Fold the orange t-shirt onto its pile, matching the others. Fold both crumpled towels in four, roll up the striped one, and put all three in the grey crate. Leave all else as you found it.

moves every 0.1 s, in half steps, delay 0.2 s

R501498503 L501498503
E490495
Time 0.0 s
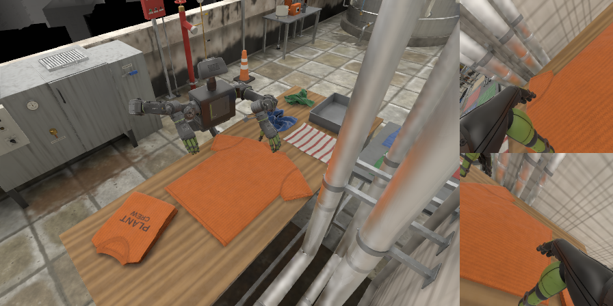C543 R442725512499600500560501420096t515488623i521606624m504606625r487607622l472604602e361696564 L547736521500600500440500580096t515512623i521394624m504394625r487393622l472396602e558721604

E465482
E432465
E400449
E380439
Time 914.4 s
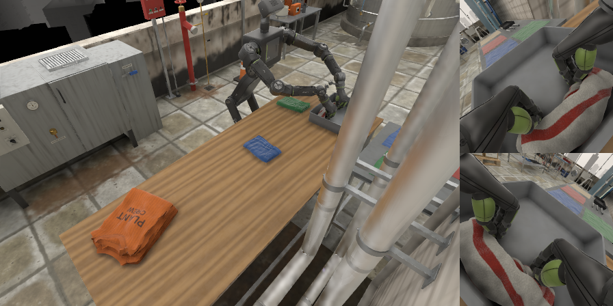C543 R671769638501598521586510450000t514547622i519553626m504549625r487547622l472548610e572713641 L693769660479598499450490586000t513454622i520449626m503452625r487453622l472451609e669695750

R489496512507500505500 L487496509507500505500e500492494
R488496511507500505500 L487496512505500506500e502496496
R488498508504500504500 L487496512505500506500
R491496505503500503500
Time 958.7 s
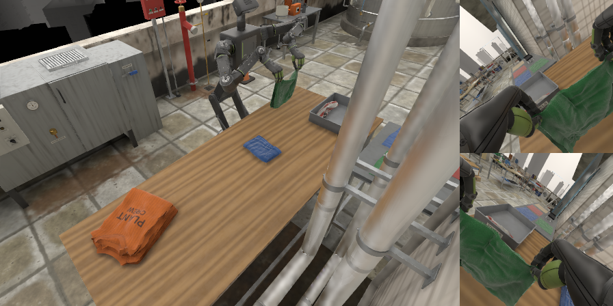C543 R575707656521598496579481442000t517545621i520559626m504557624r488553622l473555609e490697630 L615707696504598479442519579000t515457622i517442626m504445625r487450622l473448610e635658793

R469522517 L477522525
R472524517 L479524524
R477526517e482506501 L480526520
R482530516503498503500e484508504 L483528517501500501500
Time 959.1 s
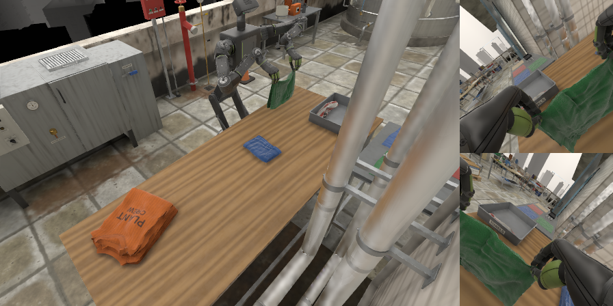C543 R569711659521598496579480442000t517545621i520559626m504557624r488553622l473555609e485700630 L610711701504598479442520579000t515457622i517442626m504445625r487450622l473448610e635661795

R483532514e484514507 L484530516503500503500
R486534514504500504500 L484534516504500504500
R489536511504500504500 L489536511504500504500
R494534506504500504500 L494534506504500504500
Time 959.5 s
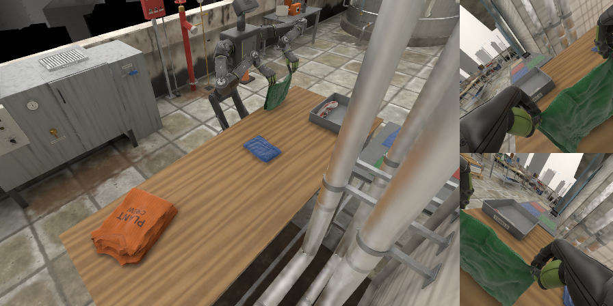C543 R565718662520598497580483442000t517545621i520559626m504557624r488553622l473555609e481703631 L607718704503598480442517579000t515457622i517442626m504445625r487450622l473448610e635665796

R501534496506500506500 L501532496506500506500e501508487
R509532489506500506500 L510530487507500507500e503502486
R514530483506500506500 L516528482506500506500e501504482
R518528479506500506500 L520530480506500506500
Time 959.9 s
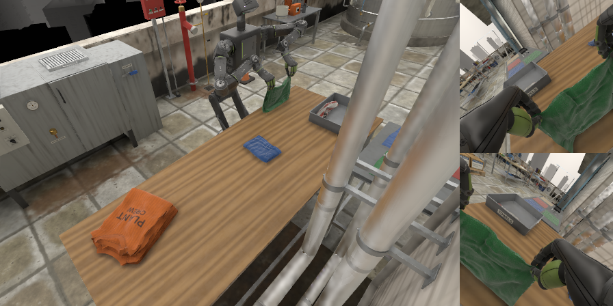C543 R565725663516599501580487442000t517545621i520559626m504557624r488553622l473555609e479705632 L606725705499599484441513580000t515457622i517442626m504445625r487450622l473448610e635667795

R520530480507500507500 L520528480506500506500
R520528480506500506500 L520528480506500506500
R517528480506500506500 L518528482506500506500
R517528480506500506500 L518526482506500506500
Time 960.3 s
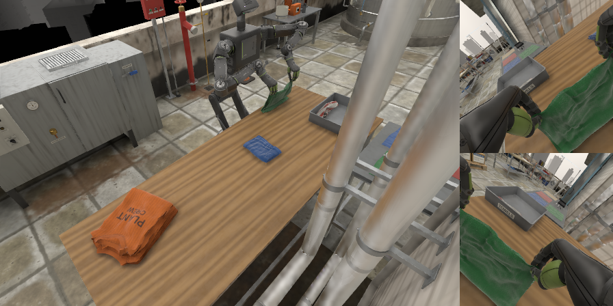C543 R569733658510599506581495441000t517545621i520559626m504557624r488553622l473555609e480707633 L611733700494599489441505580000t515457622i517442626m504445625r487450622l473448610e636669790

R518526482506500506500 L518526482506500506500
R518526482504500504500 L517526480506500506500
R520526480504500504500 L518526479506500506500
R518526479506502506500 L520526480506500506500
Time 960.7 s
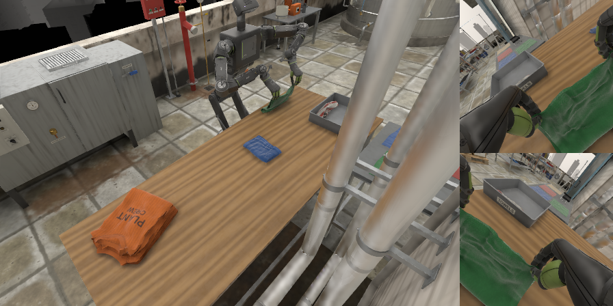C543 R573739654506599510581502441000t517545621i520559626m504557624r488553622l473555609e482708634 L615739696489599494441499581000t515457622i517442626m504445625r487450622l473448610e637670786

R518524479506500506500 L518526482506500506500
R517524480506500506500 L518524482506500506500t504476488e500500472
R518524482507500504500 L520524480506500506500
R518526479506500506500 L521524479507498504500
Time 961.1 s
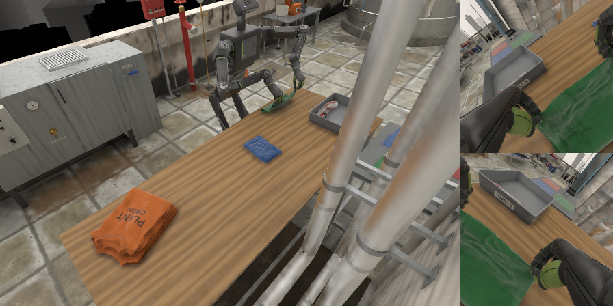C543 R577745650502599514581507441000t517545621i520559626m504557624r488553622l473555609e484709634 L619745692485599498441493580000t515457622i517442626m504445625r487450622l473448610e637672782

R520526480506500506500 L518526479507498504500
R517526480504500504500 L517526480506500506500
R518526482506500506500 L518526482506500506500
R517526480506502506500 L520526480506500506500
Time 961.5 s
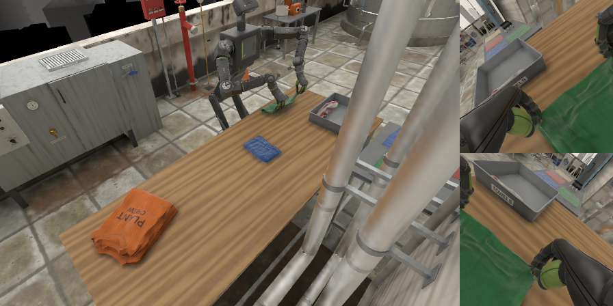C543 R582751645497598519580514442000t517545621i520559626m504557624r488553622l473555609e488710635 L624751688481598503441486579000t515457622i517442626m504445625r487450622l473448610e636673775

R520524480506500506500 L520526480506500506500
R518526479506500506500e528496503 L520526480506500506500
R520524480506500506500 L518524479506500506500
R518524479504500504500 L518524479506500506500
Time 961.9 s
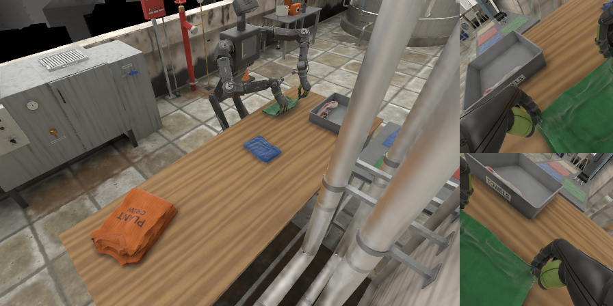C543 R586757641492597524579520442000t517545621i520559626m504557624r488553622l473555609e494711637 L628757683476597507442480579000t515457622i517442626m504445625r487450622l473448610e635675769

R520524480504500504500 L520524480504500504500
R520524480506502506500 L520524480504500504500e489516463
R521522479504500504500 L518524479506500506500
R518522479504500504500 L520522480504500504500
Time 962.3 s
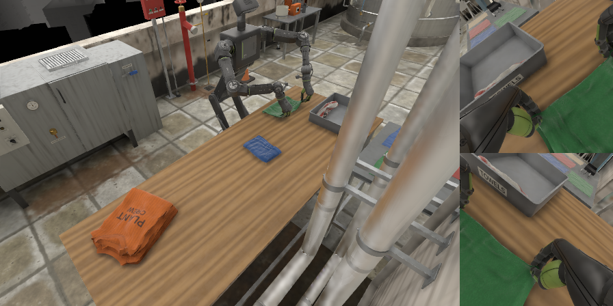C543 R591764636488595529578527444000t517545621i520559626m504557624r488553622l473555609e502711639 L633764678471595512443473578000t515457622i517442626m504445625r487450622l473448610e633680760

R514518483503500503500 L516518484503500503500
R510510490501500501500 L511512489503500503500
R504504496 L504504493
L500500500
